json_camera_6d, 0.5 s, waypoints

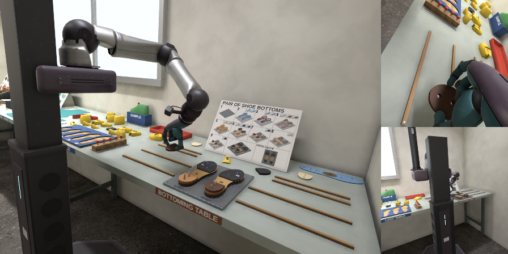R -74 85 853, -7 97 22, -66 -21 73, 31, tips 16 15 109, 16 77 109, 7 46 63, -10 43 56, -22 42 51. Base. Camera 378, 7 -97 -23
{"arm": {"position": [-0.074, 0.085, 0.853], "rotation": [-0.752, 0.096, -0.652, -0.655, -0.209, 0.726], "gripper": 0.031, "thumb": [0.016, 0.015, 0.109], "index": [0.016, 0.077, 0.109], "middle": [0.007, 0.046, 0.063], "ring": [-0.010, 0.043, 0.056], "little": [-0.022, 0.042, 0.051]}, "base": [0.000, 0.000, 0.000]}

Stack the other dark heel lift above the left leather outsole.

{"arm": {"position": [-0.014, 0.129, 0.751], "rotation": [-0.572, 0.145, -0.807, -0.818, -0.173, 0.548], "gripper": 0.016, "thumb": [0.016, 0.020, 0.108], "index": [0.016, 0.073, 0.108], "middle": [0.007, 0.046, 0.062], "ring": [-0.010, 0.043, 0.056], "little": [-0.022, 0.042, 0.051]}, "base": [0.000, 0.000, 0.000]}
